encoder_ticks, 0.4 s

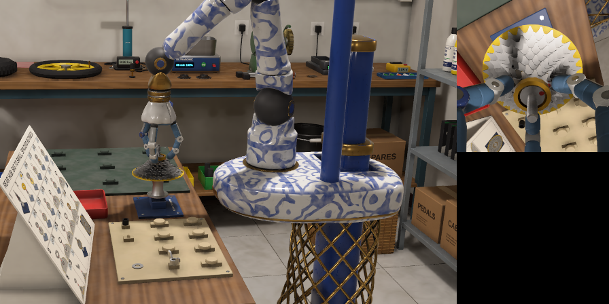R joints -50 9 -48 129 9 45 -129, 385 30 145, 0 0 -100, -58 82 0, 47, tips 0 -31 146, 27 16 146, -27 15 146. Torso joints 518. Base. Camera 624 1814 689, -23 -93 -28, -97 22 4
1479,2147,1505,3517,2153,2563,577,47,0,-31,146,27,16,146,-27,15,146,518,0,0,2048

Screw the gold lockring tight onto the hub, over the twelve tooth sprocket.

1544,2135,1578,3519,2131,2558,200,36,0,-26,146,23,14,146,-21,12,146,518,0,0,2048
